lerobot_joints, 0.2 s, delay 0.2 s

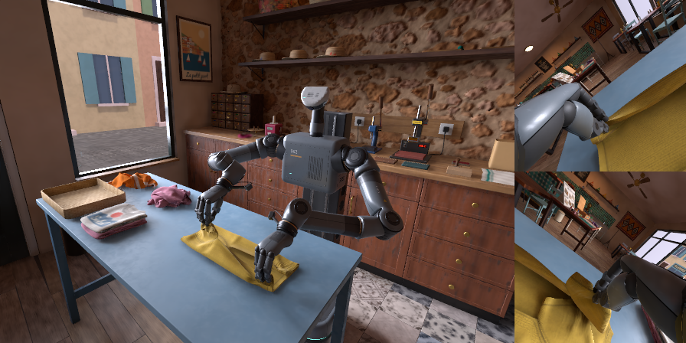R joints 49 56 -38 110 -149 72 -124, 631 -117 103, 34 0 -94, 94 -1 34, 0, tips 16 38 124, 24 50 125, 6 50 126, -13 48 121. L joints 33 43 -40 106 11 -64 57, 676 164 47, 33 0 -94, -94 0 -33, 0, tips 16 -36 124, 24 -51 125, 6 -51 126, -13 -47 121. Torso joints 536. Base. Camera 1197 547 562, -75 -59 -30, -62 78 2
{"right_j1.pos": 49.2, "right_j2.pos": 56.0, "right_j3.pos": -38.2, "right_j4.pos": 110.2, "right_j5.pos": -149.5, "right_j6.pos": 71.8, "right_j7.pos": -123.6, "right_grip.pos": 0, "right_thumb_x.pos": 16.3, "right_thumb_y.pos": 38.2, "right_thumb_z.pos": 124.0, "right_index_x.pos": 23.7, "right_index_y.pos": 50.1, "right_index_z.pos": 124.8, "right_middle_x.pos": 5.6, "right_middle_y.pos": 49.9, "right_middle_z.pos": 125.8, "right_ring_x.pos": -12.6, "right_ring_y.pos": 47.9, "right_ring_z.pos": 120.7, "left_j1.pos": 33.3, "left_j2.pos": 43.4, "left_j3.pos": -39.6, "left_j4.pos": 105.5, "left_j5.pos": 10.6, "left_j6.pos": -63.8, "left_j7.pos": 56.6, "left_grip.pos": 0, "left_thumb_x.pos": 16.3, "left_thumb_y.pos": -35.9, "left_thumb_z.pos": 124.4, "left_index_x.pos": 23.8, "left_index_y.pos": -50.9, "left_index_z.pos": 125.1, "left_middle_x.pos": 5.6, "left_middle_y.pos": -51.4, "left_middle_z.pos": 126.1, "left_ring_x.pos": -12.6, "left_ring_y.pos": -47.4, "left_ring_z.pos": 121.2, "t1.pos": 536.5, "forward.pos": 0.0, "left.pos": 0.0, "turn_left.pos": 0.0}

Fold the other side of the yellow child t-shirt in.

{"right_j1.pos": 41.7, "right_j2.pos": 58.3, "right_j3.pos": -41.0, "right_j4.pos": 119.6, "right_j5.pos": -161.0, "right_j6.pos": 70.6, "right_j7.pos": -115.1, "right_grip.pos": 0, "right_thumb_x.pos": 21.6, "right_thumb_y.pos": 75.2, "right_thumb_z.pos": 104.7, "right_index_x.pos": 21.7, "right_index_y.pos": 28.3, "right_index_z.pos": 113.8, "right_middle_x.pos": 5.6, "right_middle_y.pos": 36.5, "right_middle_z.pos": 117.7, "right_ring_x.pos": -13.0, "right_ring_y.pos": 47.8, "right_ring_z.pos": 120.7, "left_j1.pos": 27.9, "left_j2.pos": 43.4, "left_j3.pos": -40.1, "left_j4.pos": 107.3, "left_j5.pos": 1.1, "left_j6.pos": -59.1, "left_j7.pos": 60.9, "left_grip.pos": 1, "left_thumb_x.pos": 21.5, "left_thumb_y.pos": -73.7, "left_thumb_z.pos": 105.8, "left_index_x.pos": 21.8, "left_index_y.pos": -27.6, "left_index_z.pos": 113.9, "left_middle_x.pos": 5.6, "left_middle_y.pos": -38.2, "left_middle_z.pos": 118.9, "left_ring_x.pos": -13.0, "left_ring_y.pos": -47.2, "left_ring_z.pos": 121.2, "t1.pos": 536.7, "forward.pos": 0.0, "left.pos": 0.0, "turn_left.pos": 0.0}
